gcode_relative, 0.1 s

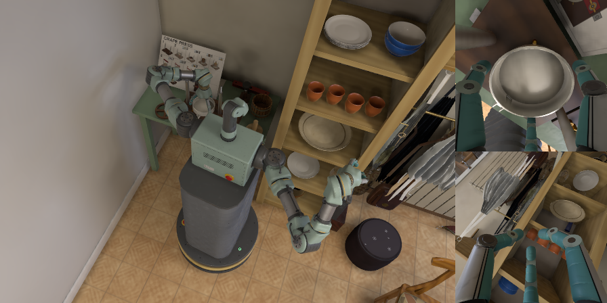R 86 -540 511, 78 -27 -56, 26 96 -11, 30, tips 0 -23 147, 20 11 147, -20 11 147. L 444 341 66, 0 1 -100, 100 -10 0, 142, tips 0 82 147, 71 -40 147, -70 -40 147. Base. Camera -810 -315 1713, 51 19 -84, 43 -90 6

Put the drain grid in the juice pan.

T1 G91 G1 X0.0 Y0.0 Z0.0 A0.0 B0.0 C0.0 S30.2
T2 G91 G1 X-0.5 Y-0.2 Z8.8
T2 M100 (middle) -1.1 0.2 -0.1
